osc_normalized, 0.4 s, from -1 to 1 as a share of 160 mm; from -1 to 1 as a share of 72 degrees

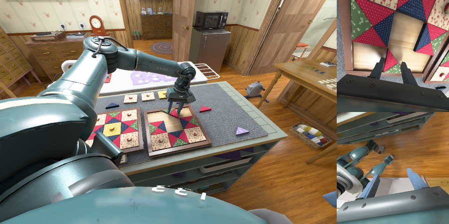R 374 -184 175, -19 13 -97, 81 -55 -23, 75. L 476 320 42, -18 14 -97, -76 61 22, 44. Base. Head 38 43. Camera 94 52 470, 57 45 -68, 62 -78 0

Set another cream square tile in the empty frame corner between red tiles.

[0.000, 0.000, 0.000, 0.000, 0.000, 0.000, -0.37, 0.020, 0.217, 0.127, -0.049, 0.006, -0.193, 0.40, 0.000, 0.000, 0.000, 0.000, 0.000]
